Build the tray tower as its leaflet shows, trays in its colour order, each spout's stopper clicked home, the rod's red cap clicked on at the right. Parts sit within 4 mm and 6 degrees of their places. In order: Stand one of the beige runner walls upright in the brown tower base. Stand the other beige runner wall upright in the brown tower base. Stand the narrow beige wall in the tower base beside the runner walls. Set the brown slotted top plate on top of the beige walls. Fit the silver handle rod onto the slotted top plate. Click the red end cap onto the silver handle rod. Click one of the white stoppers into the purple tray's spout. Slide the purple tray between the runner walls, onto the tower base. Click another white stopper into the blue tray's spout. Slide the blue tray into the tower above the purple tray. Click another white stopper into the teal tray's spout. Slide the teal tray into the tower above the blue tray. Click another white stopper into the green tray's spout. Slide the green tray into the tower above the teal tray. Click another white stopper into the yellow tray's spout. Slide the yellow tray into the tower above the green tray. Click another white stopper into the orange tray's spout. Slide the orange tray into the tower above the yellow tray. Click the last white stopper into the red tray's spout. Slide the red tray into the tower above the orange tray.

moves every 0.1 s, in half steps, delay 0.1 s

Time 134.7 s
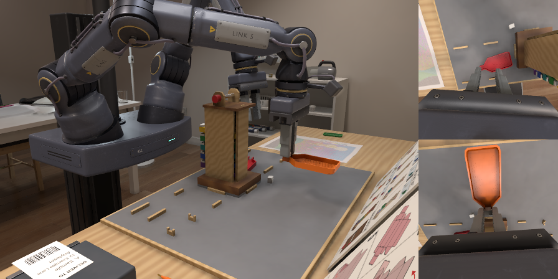C516 R546560426500600503444503417015e469490416 L534557482513598485423501436029e503449546

R479390525504496501500 L502510481500540498500
R477392525504496499500 L502510481500540500500
R469398529504496499500 L502510481500538500500
R457404536502496500500 L503510483500540500500
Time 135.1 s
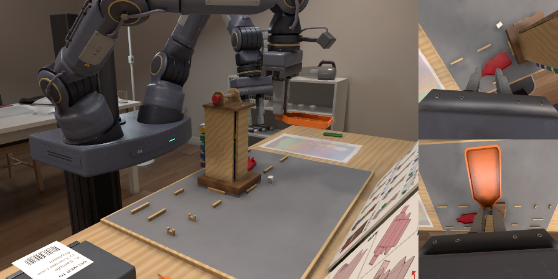C516 R542538431500600506447505415015e464479419 L535559477509598482408501462029e508452545

R436428544498498502500 L500508482500540500500
R419448552497500503500e441452500 L501510484500540500500
R409474554494504501500e432456496 L503510483500538500500
R403492555492504502500 L502510481500540500500
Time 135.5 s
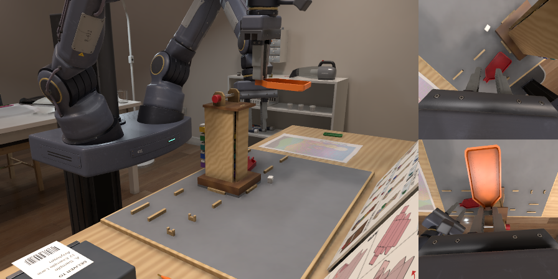C516 R530522440499600505448504414015e453468421 L536561474503598480401501490029e514455543

R401502554493504504500 L502510481500538498500
R402504556493506504500 L503510483500538498500
R402504556492506502500 L503510483502540500500
R402504556492504502500e437466520 L503508483502540500500
